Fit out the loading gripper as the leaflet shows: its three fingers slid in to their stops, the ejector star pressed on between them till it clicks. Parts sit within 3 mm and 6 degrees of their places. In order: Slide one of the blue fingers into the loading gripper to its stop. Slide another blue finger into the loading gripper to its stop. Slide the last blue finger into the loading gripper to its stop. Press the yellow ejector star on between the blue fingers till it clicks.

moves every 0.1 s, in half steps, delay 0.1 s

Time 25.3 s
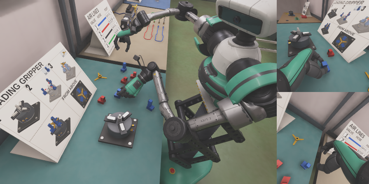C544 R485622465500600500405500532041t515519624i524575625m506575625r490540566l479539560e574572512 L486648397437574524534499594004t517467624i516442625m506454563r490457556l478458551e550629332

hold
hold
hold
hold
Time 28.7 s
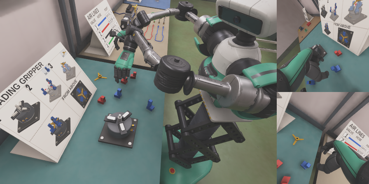C544 R485622465500600500405500532041t515519624i524575625m506575625r490540566l479539560e574572512 L486623398499600500534500594025t515481624i515425626m506457574r490460566l478461559e531572346

L500500500
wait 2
Lt500502501i500497501m500500503
Lt500511501i501488501m499499516
Lt500521501i504478500m498481539
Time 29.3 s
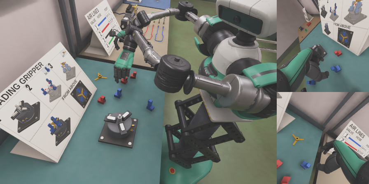C544 R485622465500600500405500532041t515519624i524575625m506575625r490540566l479539560e574572512 L486624398499600500534500594027t515482625i515423626m506457576r490460566l478461559e531571347

Lt500526498i507475498m498450545
Lt500521497i506485498m500442531
Li505491498m502465511
Lm502481500
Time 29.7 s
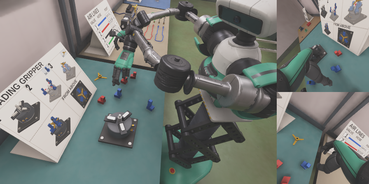C544 R485622465500600500405500532041t515519624i524575625m506575625r490540566l479539560e574572512 L486624398499600500534500594094t515510623i522397625m505405626r490460566l478461559e531571346

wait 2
Lm500498500
hold
R501500502 Lt500493502i500502501m500503501
R500500517 L499496498499502498500t500487501i500507501m500508500
